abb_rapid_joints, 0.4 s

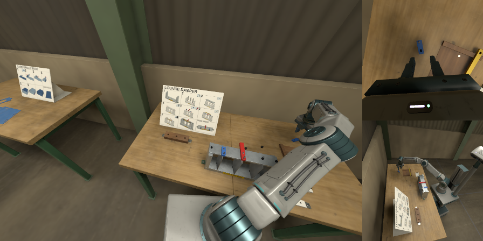R joints 61 63 32 47 -41 65 44, 528 -581 91, 5 -26 -96, -97 -22 1, 36. Torso joints 464. Base. Camera 5 153 679, 72 3 -69, 4 -100 0
MoveAbsJ [60.7,63.1,32.3,46.6,-40.5,65.2,43.5], vmax, fine, tool0;
g_MoveTo 36.5;
Set_torso [463.5];
Set_base [0.0,0.0,0.0];

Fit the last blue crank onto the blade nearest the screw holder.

MoveAbsJ [60.2,68.1,33.0,40.2,-40.7,64.1,35.5], vmax, fine, tool0;
